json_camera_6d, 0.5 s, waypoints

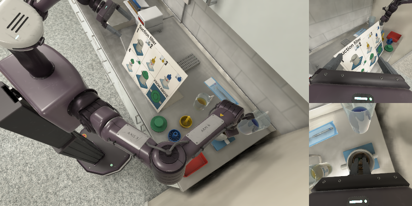R 357 125 829, 31 31 90, 29 87 -40, 11. L -151 -381 821, 77 49 40, -36 86 -37, 110. Base. Camera 900, 4 -42 -91
{"right": {"position": [0.357, 0.125, 0.829], "rotation": [0.906, -0.381, -0.185, 0.286, 0.872, -0.397], "gripper": 0.011}, "left": {"position": [-0.151, -0.381, 0.821], "rotation": [0.523, -0.143, -0.841, -0.356, 0.860, -0.367], "gripper": 0.110}, "base": [0.000, 0.000, 0.000]}

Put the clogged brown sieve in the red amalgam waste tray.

{"right": {"position": [0.351, 0.086, 0.728], "rotation": [0.905, -0.382, -0.186, 0.286, 0.872, -0.397], "gripper": 0.001}, "left": {"position": [-0.151, -0.381, 0.821], "rotation": [0.521, -0.143, -0.841, -0.356, 0.860, -0.366], "gripper": 0.110}, "base": [0.000, 0.000, 0.000]}
